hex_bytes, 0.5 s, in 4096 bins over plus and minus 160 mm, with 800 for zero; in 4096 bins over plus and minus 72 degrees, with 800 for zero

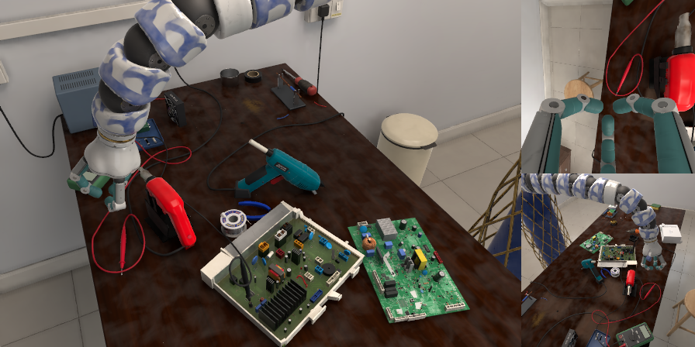R -288 559 549, -34 94 -1, 94 34 3, 17, tips 0 -17 133, 14 8 132, -14 8 132. Camera 1492, 0 67 74, 100 0 0

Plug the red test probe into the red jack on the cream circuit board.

7FF8D5A4F800800800E19800800800800800800800800800
